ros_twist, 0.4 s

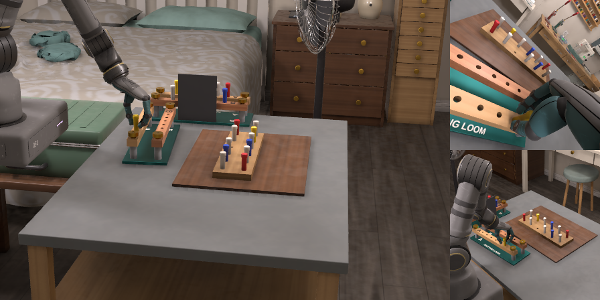R 368 142 85, -2 -2 -100, 95 -30 -1, 14, tips 13 25 104, 17 48 104, 3 55 105. Base. Camera 834 -1588 662, -13 93 -34, 99 15 2

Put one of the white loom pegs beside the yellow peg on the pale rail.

twist: {linear: {x: 0.022, y: -0.012, z: 0.117}, angular: {x: 0.00, y: 0.00, z: 0.01}}
gripper: {position: 0.029}
thumb: {thumb_x: 0.000, thumb_y: -0.002, thumb_z: 0.000}
index: {index_x: 0.003, index_y: 0.000, index_z: 0.002}
middle: {middle_x: 0.001, middle_y: -0.001, middle_z: 0.000}
cmd_vel: {linear: {x: 0.000, y: 0.000}, angular: {z: 0.000}}
